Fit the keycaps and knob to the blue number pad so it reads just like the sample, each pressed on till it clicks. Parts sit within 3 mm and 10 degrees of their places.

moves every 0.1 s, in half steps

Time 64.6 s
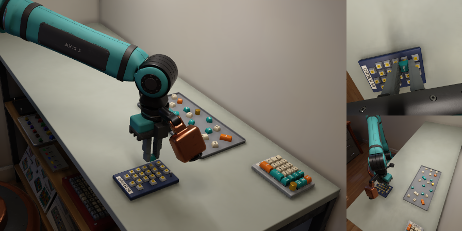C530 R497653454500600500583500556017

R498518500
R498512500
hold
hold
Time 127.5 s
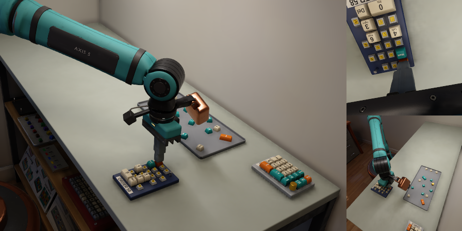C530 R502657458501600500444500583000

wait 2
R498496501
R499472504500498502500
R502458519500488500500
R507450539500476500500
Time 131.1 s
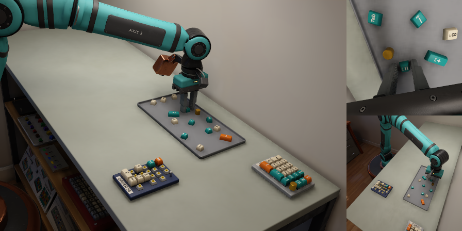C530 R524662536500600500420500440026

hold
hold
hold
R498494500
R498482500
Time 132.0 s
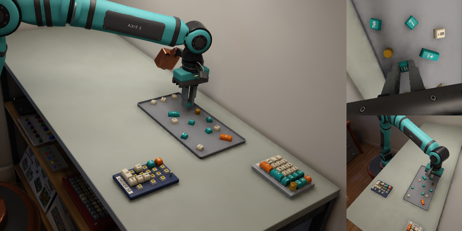C530 R524655534500600500415500448017

R483444430500574498500
R480458411500594498500
R477472396500608500500
R476484390500616500500
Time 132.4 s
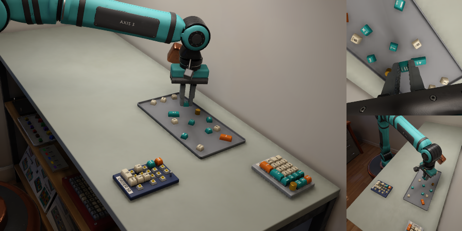C530 R521649520500600501400500496017

R475490385498620500500
R475494385498622500500
R475498385498622500500
R475498385500622500500
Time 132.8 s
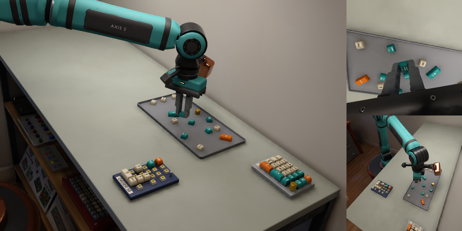C530 R518649502500600500419500558017

R473496387500622500500
R473496387498622500500
R473496385498622500500
R475496385498622500500
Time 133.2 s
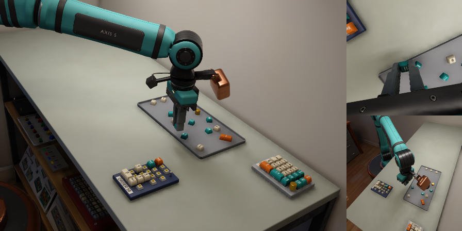C530 R514648484500600501472500596017

R475496385498622500500
R475498385498622500500
R475500387498620500500
R475502394498612500500
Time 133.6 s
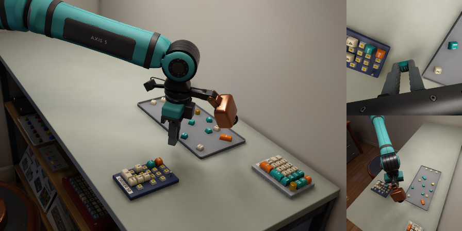C530 R511649466500600500538499593017

R477504404500602500500
R480506419500586500500
R484508435500570500500
R488512454498550501500
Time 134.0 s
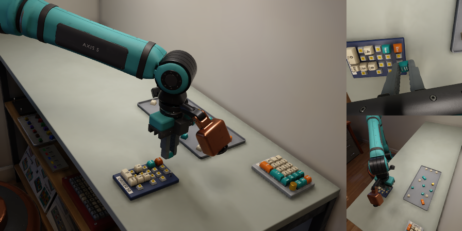C530 R508650453500600501576499565017

R493512470498534501500
R495510485
hold
R497500497
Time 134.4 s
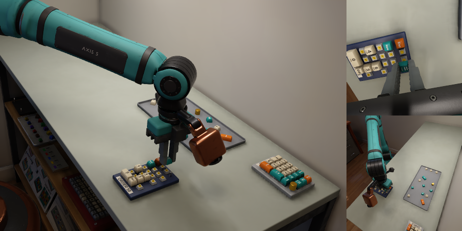C530 R508652450500600500582500557017

hold
hold
R498506500
R498516500
R498524501
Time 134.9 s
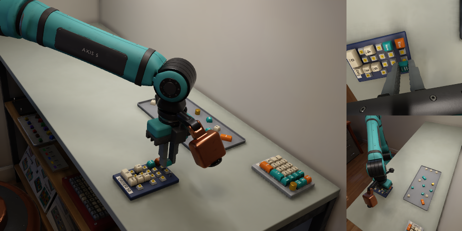C530 R508653450500600500582500557017

R498524501
R496518501
R498510500
R498504500
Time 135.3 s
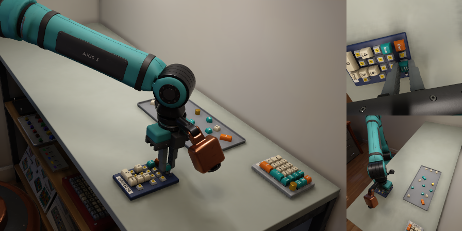C530 R508657450500600500582500557017

hold
hold
hold
R498498501500500500510
R498498501500500500505
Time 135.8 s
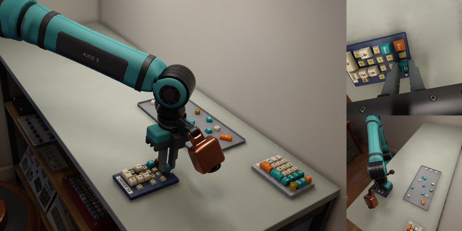C530 R508657450500600500582500557026

R498496501
R498486501
R496476501
R496476501
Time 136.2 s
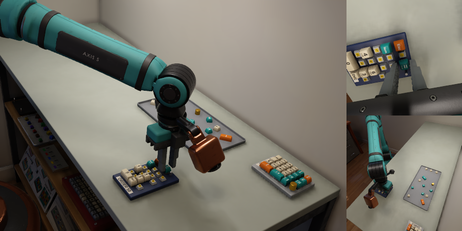C530 R508656450500600500582500557022

hold
R498492500
hold
R498496500500500498478
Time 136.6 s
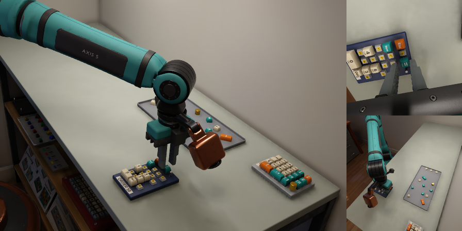C530 R508654450500600500582500557022

hold
hold
hold
R498504501
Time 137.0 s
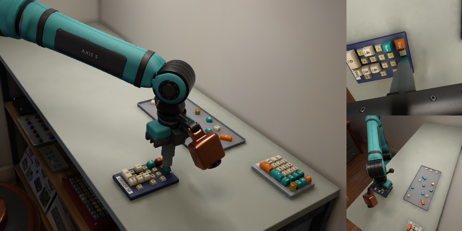C530 R508654450500600500582500557000

R498516501
R498526501
R498534501
R498528501
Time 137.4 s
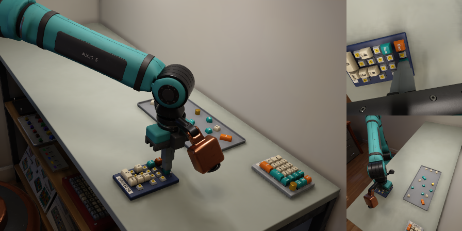C530 R508657450501600500582499557000

R498524501
hold
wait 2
R498496501
R497472503500502502500
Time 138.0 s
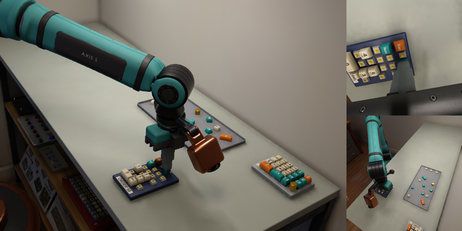C530 R508657450501600500582500557000

R505458515500514502500
R515450534500528500500
R530456558500548500500
R543468580500566500526
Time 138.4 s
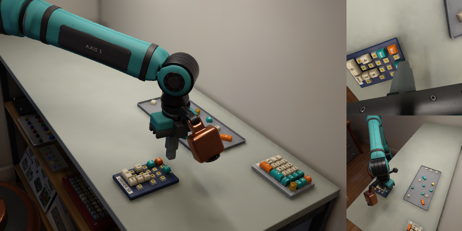C530 R511650455500600500590500543000

R557478600500584500500
R565486616500596500500
R569490625500604500500
R571494627500608498500
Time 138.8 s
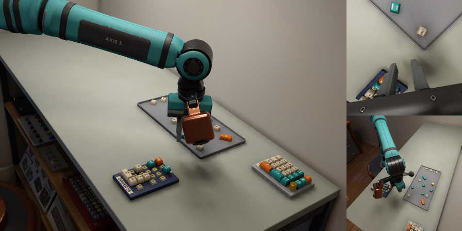C530 R521648473500600499600500493026

R573498628500610498500
R571502627502608499500
R566508620502602500500
R560512611502592500500
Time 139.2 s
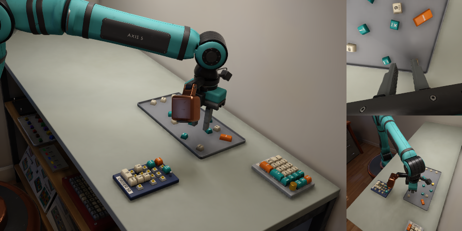C530 R532649492500600499579500439026

R550520592502576500500
R540524573500562498500
R527534551500544498500
R518534537500530498500
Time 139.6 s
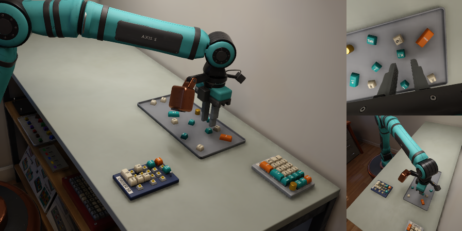C530 R539654504500600499555499416026

R510528521502518500500
hold
hold
hold
hold
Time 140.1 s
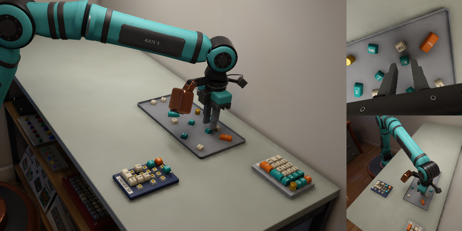C530 R540657506500600500550500413026

R498508501
R500518502
R500526502
R500526502
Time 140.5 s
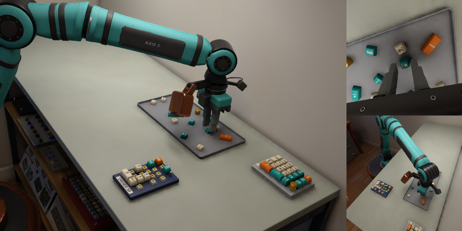C530 R540660506500600500550500413026

R500518502
R498510501
hold
R498500500500500500474
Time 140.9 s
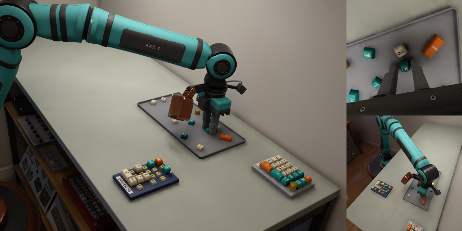C530 R540662506500600500550500413025

R498498500
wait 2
R498494501
R498482501
R496466499498498500500
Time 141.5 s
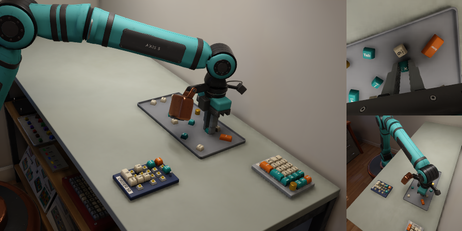C530 R540662506500600500550500413017

R487448485499488498500
R475436465500474498500
R459436439500452500500
R443444417500434500500
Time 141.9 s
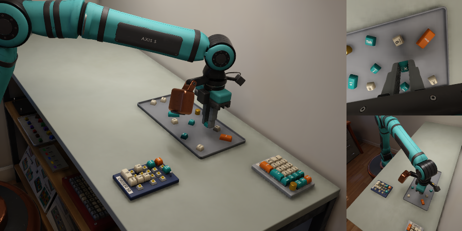C530 R537654502500600500559500420017

R430460395500416500500
R419472380500404500500
R413482371498396500500
R410490366498392500500
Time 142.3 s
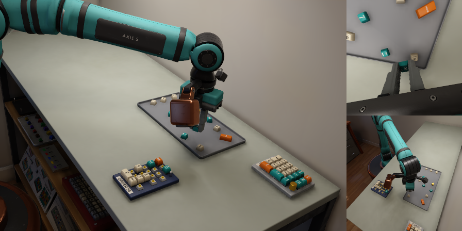C530 R526649484500600501590500457017

R411496364498392500500
R410500366498392500500
R416502374498398500500
R424504386498406500500
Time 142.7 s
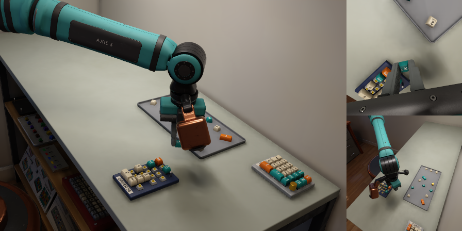C530 R513649463500600501599500514017

R436506405498422500500
R448508424498438500500
R461510446498456500500
R472512463500470500500
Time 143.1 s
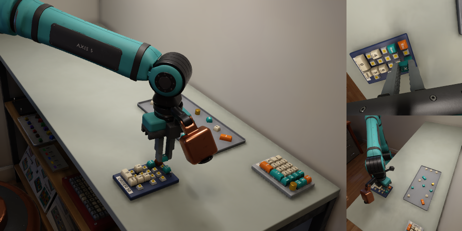C530 R505650450500600500588500548017

R483510477500482500500
hold
hold
hold
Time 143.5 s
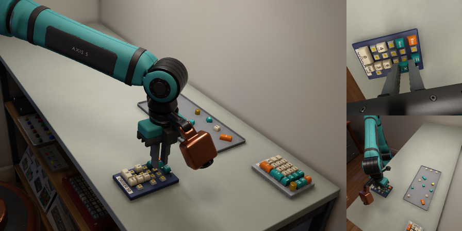C530 R503652447500600500582500557017

R498498501
hold
R498504501
R498512501
R498520501
R500524500
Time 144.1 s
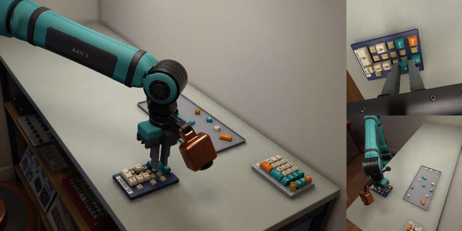C530 R503653447500600500582500557017

R500522500
R498516500
R498508501
hold
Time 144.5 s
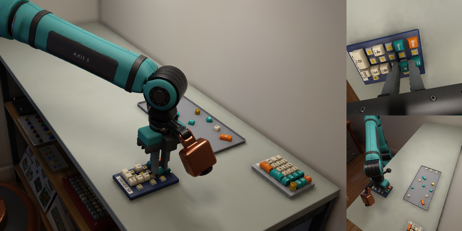C530 R503657447500600500582500557017

R498500501
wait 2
R498500501500500500510
R498500501500500500505
hold
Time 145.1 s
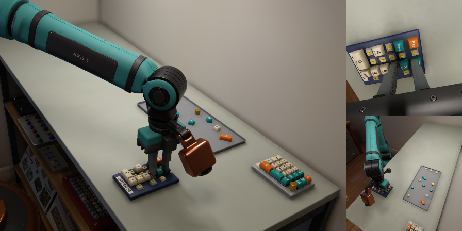C530 R503657447500600500582500557025

hold
R496492499
R496482499
R496478499
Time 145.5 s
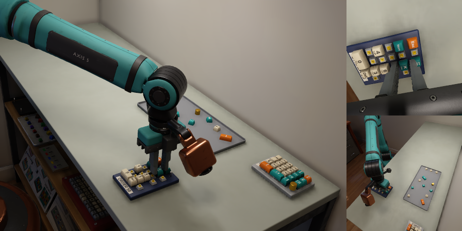C530 R503656447500600500582500557022

R496480499
hold
hold
hold
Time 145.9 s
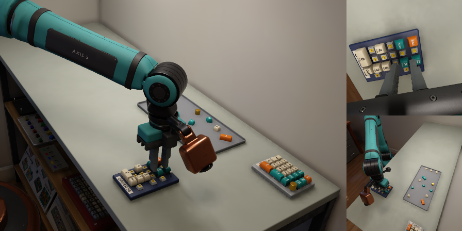C530 R503654447500600500582500557022

R498496501500500500478
hold
hold
hold
R498504500
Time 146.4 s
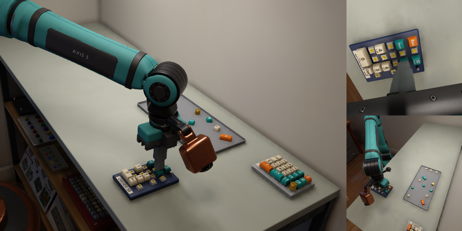C530 R503654447500600500582500557000

R498514500
R498526501
R498532501
R498530501
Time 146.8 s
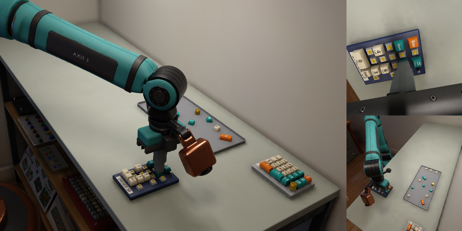C530 R503657447500600500582500557000

hold
hold
hold
R498496501
R497472503
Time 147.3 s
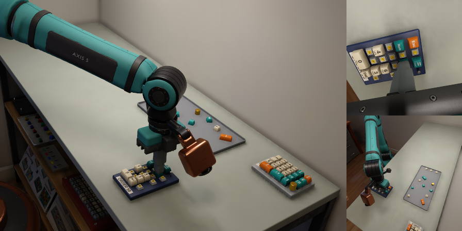C530 R503657446500600500582500557000

R495458519500496500500
R494450544500492500500
R491456576500486500500
R490468604500480500526
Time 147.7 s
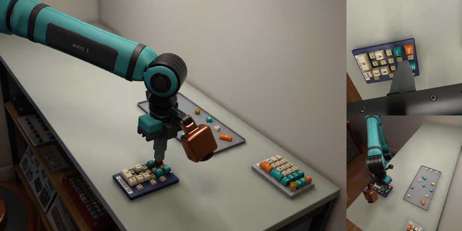C530 R502651454500600500580500560000

R488478629500476500500
R486484649500472498500
R488490659500470498500
R486492665500468498500
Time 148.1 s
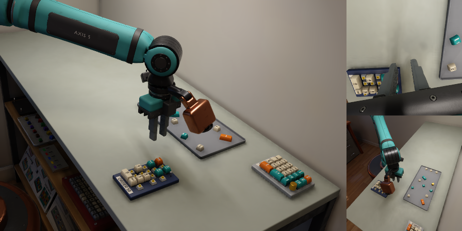C530 R500648476500600499570500572026

R486496667502468500500
R486498667502468500500
R486498667502470500500
R486498667502470500500
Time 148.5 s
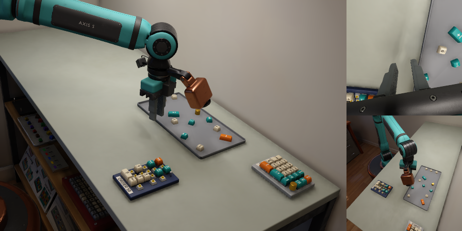C530 R499649502500600499557500582026

R486498667502470500500
R486502665502468500500
R488506657502470500500
R489512643500474498500
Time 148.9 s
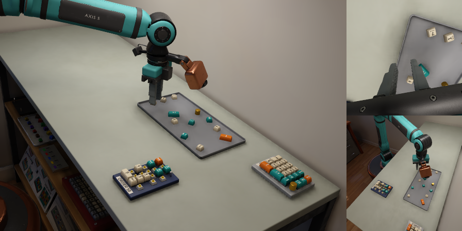C530 R497649527500600499542501591026

R491520619500478498500
R492526597502482499500
R494534568502488500500
R495538546502492500500
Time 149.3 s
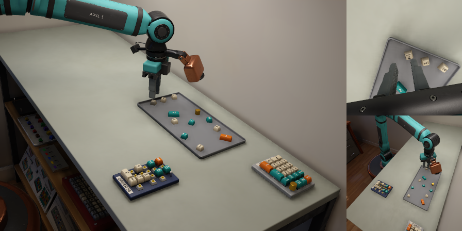C530 R496654542500600499533500594026

R496530526
hold
hold
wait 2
R498508500500496500500
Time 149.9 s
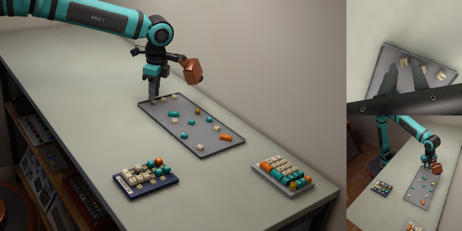C530 R495657545500600500532500595026

R498516500500494500500
R498520500
R498514500
R496508491
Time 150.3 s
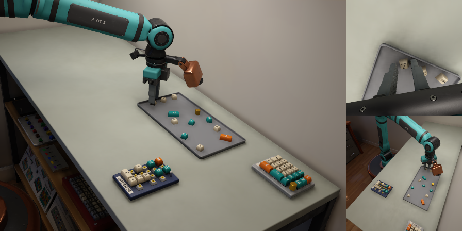C530 R495660545500600500529500596026

R492502482
R490500473
R488498471
R491496477
